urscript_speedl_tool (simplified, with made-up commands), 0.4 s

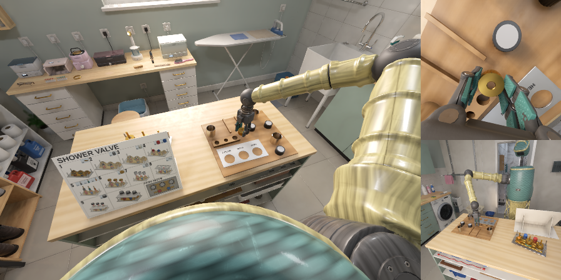R 192 700 657, 1 100 -1, 63 -1 -77, 46. Base. Head -16 50. Camera 1614, 0 77 64, 100 0 0

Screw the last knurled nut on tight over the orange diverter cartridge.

speedl(in_tool([-0.181, -0.118, -0.103, 0.01, 0.01, -0.76]), a=5)
rq_move(172)
set_base([0.000, 0.000, 0.000])
set_head([0.00, 0.00])
